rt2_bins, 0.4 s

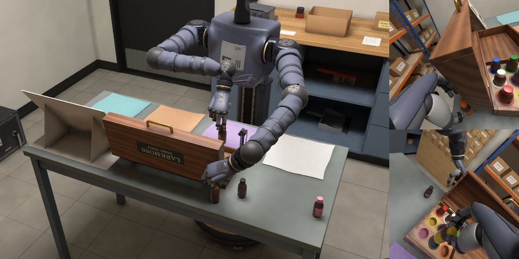R 440 153 988, 0 0 -100, 95 30 0, 12, tips 15 33 124, 24 60 125, 6 61 125, -10 43 56, -22 42 51. L 658 266 912, -25 -17 -95, -57 82 0, 36, tips 15 -21 124, 23 -72 125, 7 -73 126, -10 -40 66, -21 -39 60. Base. Camera 1613 860 1885, -67 -49 -56, -58 82 -1

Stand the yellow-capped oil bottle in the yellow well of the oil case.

0 155 155 113 129 128 131 255 128 128 128 128 128 128 128 128 128 128 128 128 128 128 128 128 128 128 128 128 128 158 128 128 128 128 128 128 128 128 128 128 128 128 128 128 128 128 128 128
